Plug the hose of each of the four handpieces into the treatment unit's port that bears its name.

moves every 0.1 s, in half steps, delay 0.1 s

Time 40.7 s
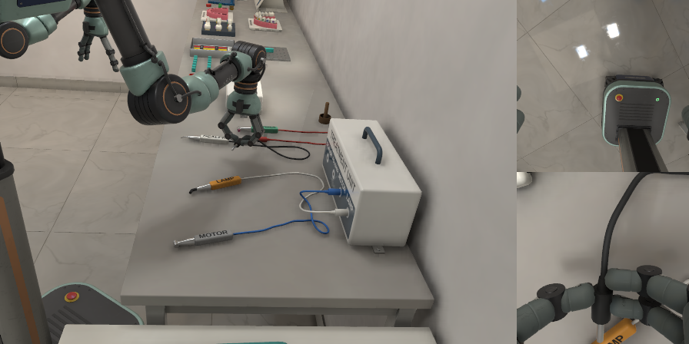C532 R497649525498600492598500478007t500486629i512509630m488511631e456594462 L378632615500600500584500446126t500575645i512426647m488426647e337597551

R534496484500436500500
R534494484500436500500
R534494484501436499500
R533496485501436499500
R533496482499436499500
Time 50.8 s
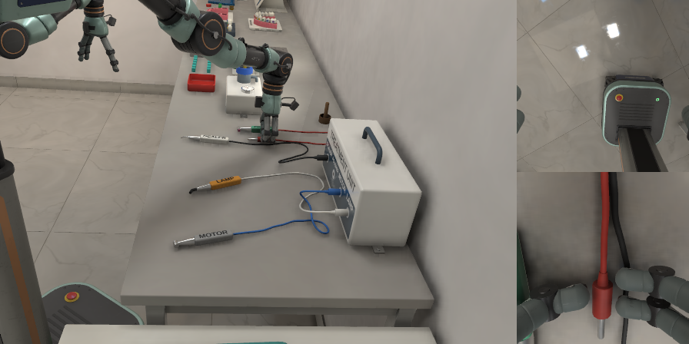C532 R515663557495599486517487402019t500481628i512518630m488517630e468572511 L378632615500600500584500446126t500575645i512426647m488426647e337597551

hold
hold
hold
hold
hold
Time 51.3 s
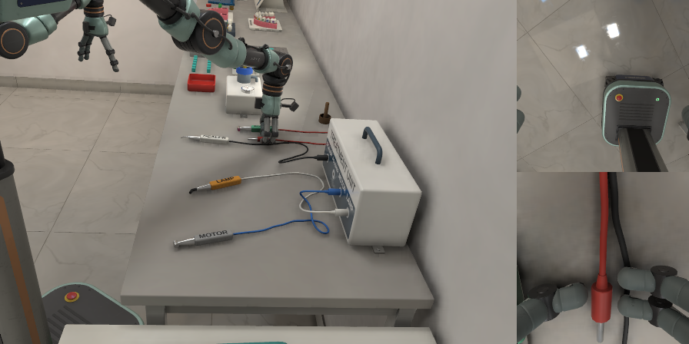C532 R515663557495599486517488402021t500480630i512519631m488518630e469572511 L378632615500600500584500446126t500575645i512426647m488426647e337597551

R496496496
hold
hold
hold
R499496499t500506500i500495500m500495500
hold
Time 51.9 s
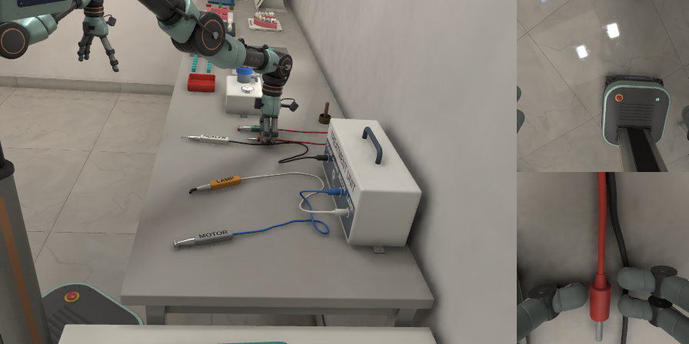C532 R515663557495599486517487402021t500480630i512519631m488518630e468573511 L378632615500600500584500446126t500575645i512426647m488426647e337597551

Ri500495500
Rt500503500i500495500m500495500
Rt500498500i500495500m500501500
Ri500495500m500501500
Rt500502498i500499499m500498499
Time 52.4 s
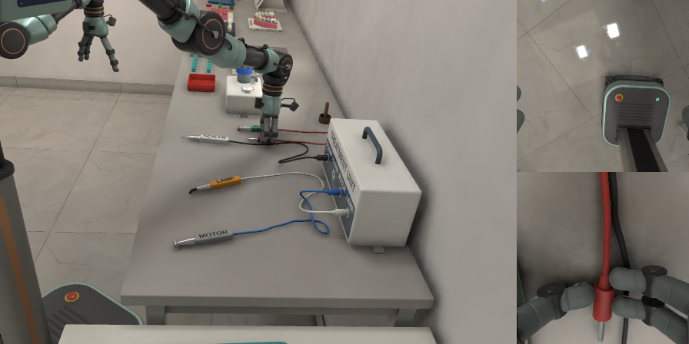C532 R515663557495599486517488402010t500485630i512512631m488514631e468572511 L378632615500600500584500446126t500575645i512426647m488426647e337597551

Rt500509495i500495497m500492497
Rt500515491i500492494m500488494
Rt500515491i500489493m500487493
Rm500487493
Rt500514491i500489494
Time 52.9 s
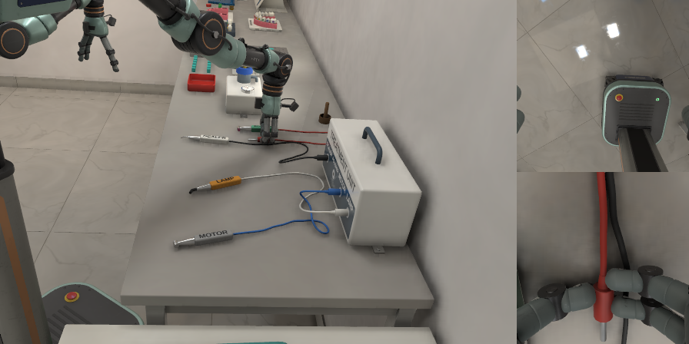C532 R515663557495599486517487402007t500487629i512510629m488513630e468572511 L378632615500600500584500446126t500575645i512426647m488426647e337597551

Rt500515490m500486493
hold
hold
R499484496500498500500
R499470493500494500500
R500452486501488499500
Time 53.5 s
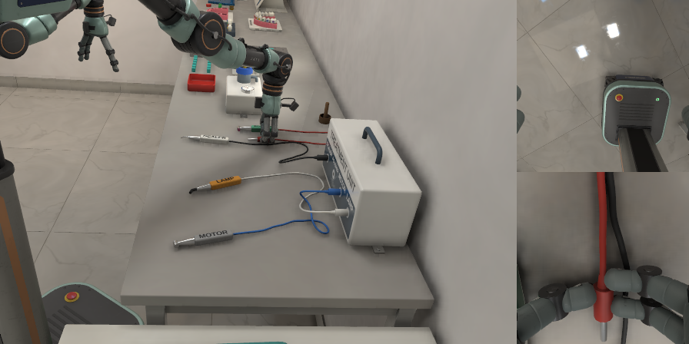C532 R515662557495599486518487402007t500487629i512509629m488513630e468573510 L378632615500600500584500446126t500575645i512426647m488426647e337597551

R499442479501478499500
R501448466501462501500
R504460455501446501500
R507478452501438501500
R507490449501436501500
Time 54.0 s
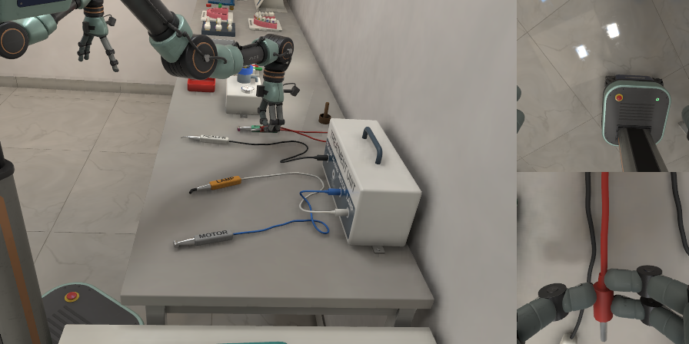C532 R516650550499599487545489411007t500487629i512509629m488513630e465584497 L378632615500600500584500446126t500575645i512426647m488426647e337597551

R507496449503436503500
R507496449503436503500
R508496448501434501500
R508496448500434503500
R507496449500434503500
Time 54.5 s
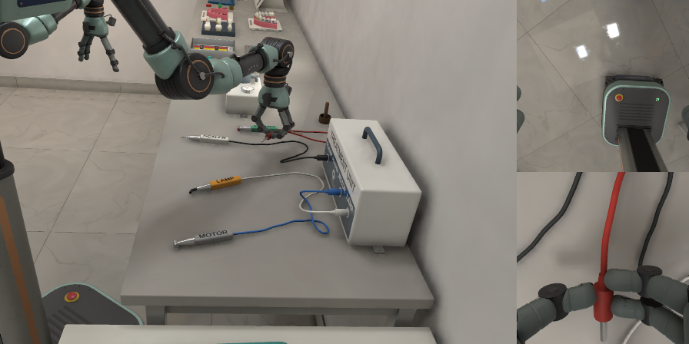C532 R519648536505599490588491454007t500487629i512509629m488513630e465589480 L378632615500600500584500446126t500575645i512426647m488426647e337597551

R507496449500436503500
R507496449500436503500
R507494449500436503500
R507494449500436503500
R508496448498434504500
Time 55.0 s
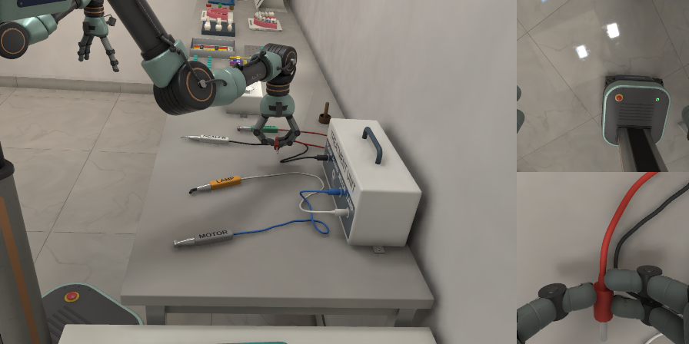C532 R521648522507600494599494514007t500487629i512509629m488513630e467588463 L378632615500600500584500446126t500575645i512426647m488426647e337597551

R507496449498434504500
R507496449499436501500
R507496449499436501500
R507494446497434503500
R507494446497434503500
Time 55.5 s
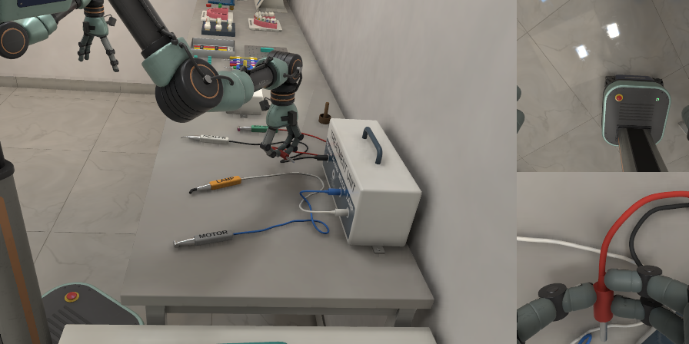C532 R524647509508600497572497569007t500487629i512509629m488513630e472581447 L378632615500600500584500446126t500575645i512426647m488426647e337597551

R507496449499434501500
R512498455499436501500
R519502459497438500500
R530510471497446500500
R539516485500456500500
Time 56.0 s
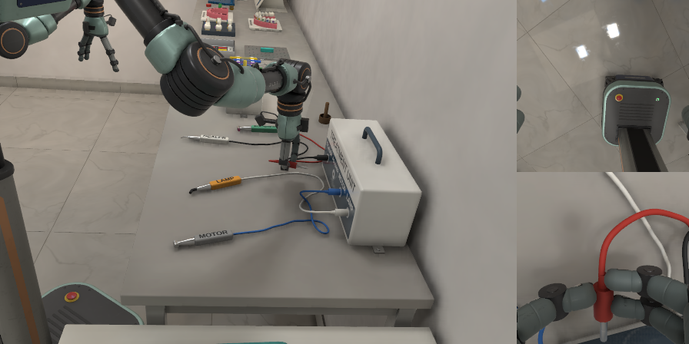C532 R527647495507600499518499598007t500487629i512509629m488513630e477570434 L378631615500600500584500446126t500575645i512426647m488426647e337597551

R537516495500466500500
R528512501499478499500
R514506500499488499500
hold
hold
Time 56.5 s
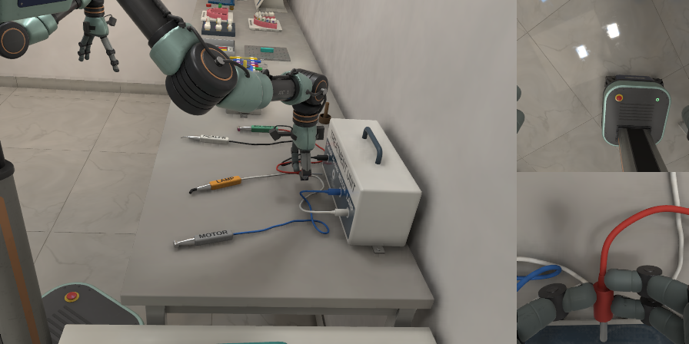C532 R536652494507600501491500600007t500487629i512509629m488513630e478572439 L378632615500600500584500446126t500575645i512426647m488426647e337597551

R497496500501500499500
hold
hold
hold
hold
hold
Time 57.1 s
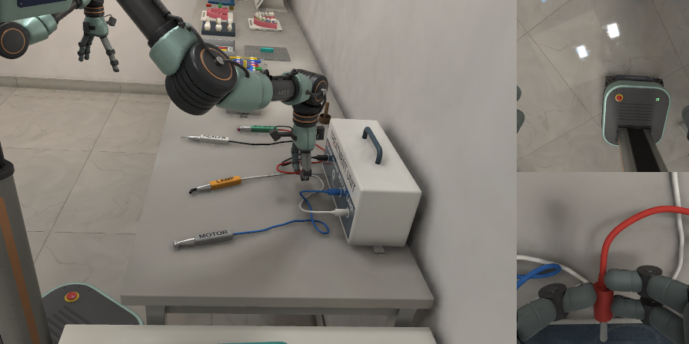C532 R536652494508600501490499600007t500487629i512509629m488513630e478572438 L378632615500600500584500446126t500575645i512426647m488426647e337597551

hold
R497498500
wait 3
R504496499t500518487i500486492m500483491
R511496500m500483490
R516496502t500519486i500485491
R516496502m500482490
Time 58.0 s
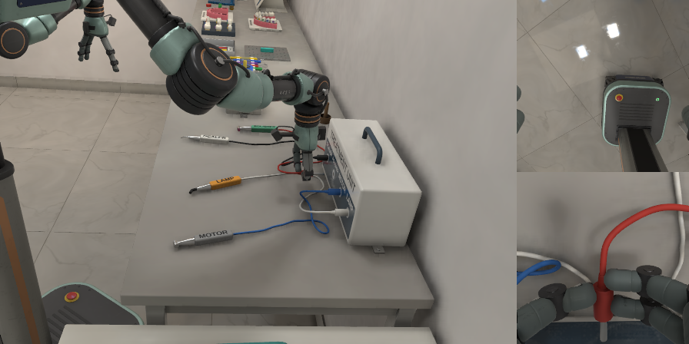C532 R538652494508600501490499600007t500487629i512509630m488512631e478573440 L378632615500600500584500446126t500575645i512426647m488426647e337597551

R514496500
R516496499
R516496499
R516496502
R516498502
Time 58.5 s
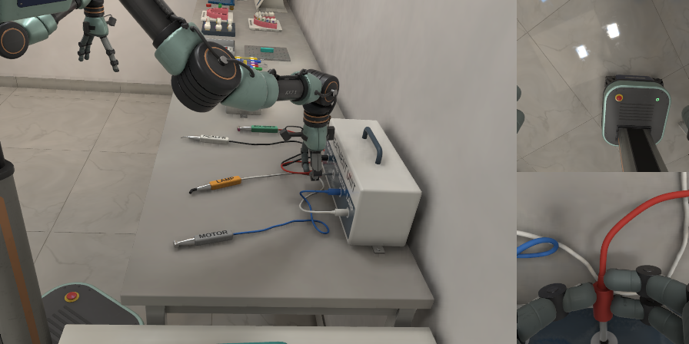C532 R543651494507600501490499600006t500487630i512509630m488512631e479573444 L378632615500600500584500446126t500575645i512426647m488426647e337597551

R517498500499500499500
R518496499
R523496501
R527496502
R528496501
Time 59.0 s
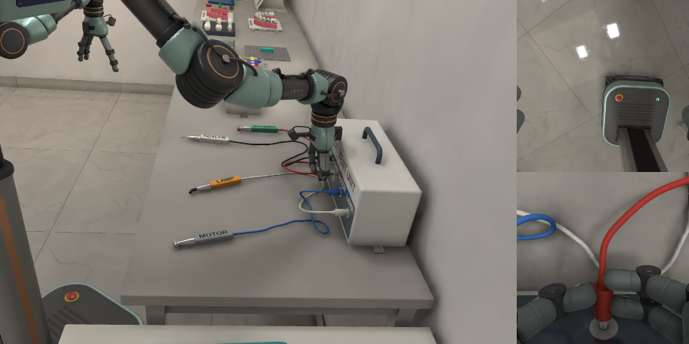C532 R548651495507600501490500600006t500487630i512509630m488512631e481574449 L378632615500600500584500446126t500575645i512426647m488426647e337597551

R535496499
R542496501
R540498501
R540496501
R542496501
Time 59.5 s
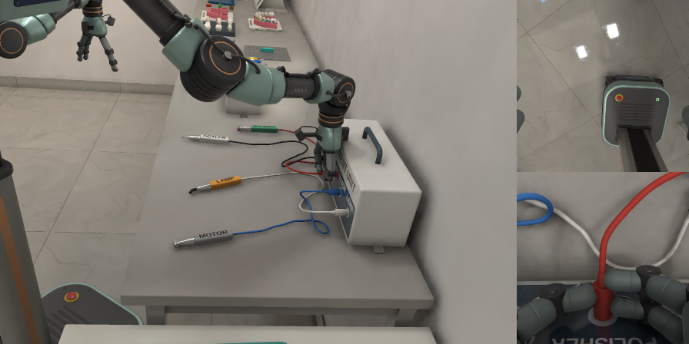C532 R551651495506600500490500600006t500487629i512509630m488512631e483574455 L377632615500600500584500446126t500575645i512426647m488426647e337597551

R540498501
R525498501
R511498500
R499498499
R490498498
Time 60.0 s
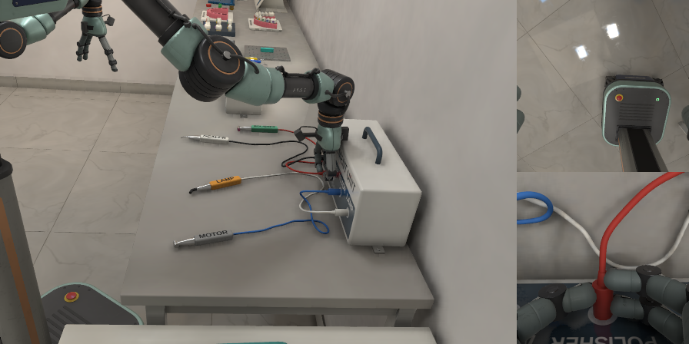C532 R551651495508600500490500600006t500487629i512509630m488512631e482574453 L377632615500600500584500446126t500575645i512426647m488426647e338597551

R490498498
hold
hold
Rt500517488i500487492m500484491
Rt500507494i500497496m500494495
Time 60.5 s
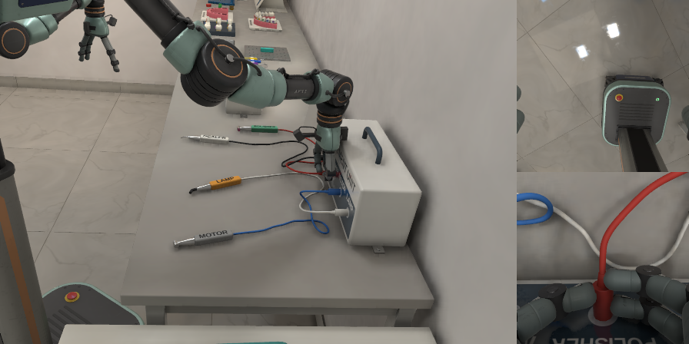C532 R551651495508600501490500600006t500487630i512509630m488512631e482574451 L378632615500600500584500446126t500575645i512426647m488426647e337597551

Rt500494500i500509500m500506499
Rt500490500i500513501m500510500
Rt500489501i500514502m500511500
Ri500508501m500507500
Rt500497500m500503500
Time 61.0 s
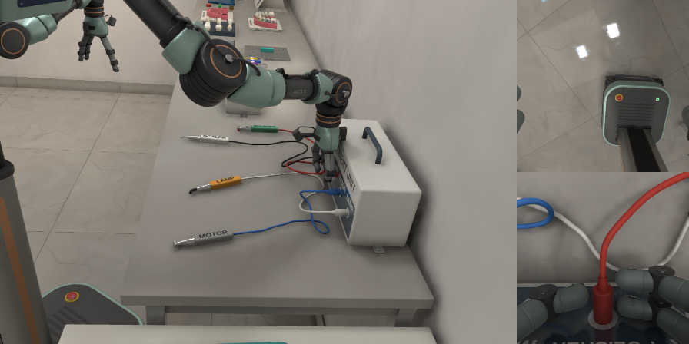C532 R550651495508600501490500600023t500479629i512519630m488520631e482574450 L378632615500600500584500446126t500575645i512426647m488426647e337597551

Rt500500499
Rt500501500m500499500
hold
R493488498
R487474498
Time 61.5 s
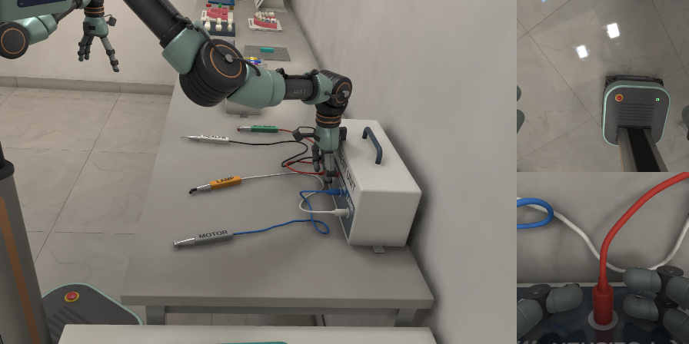C532 R550652495508600501490500600029t500477629i512522631m488522630e482574450 L378632615500600500584500446126t500575645i512426647m488426647e337597551

R476460501
R460446505
R443444510
R427450517
R417458521
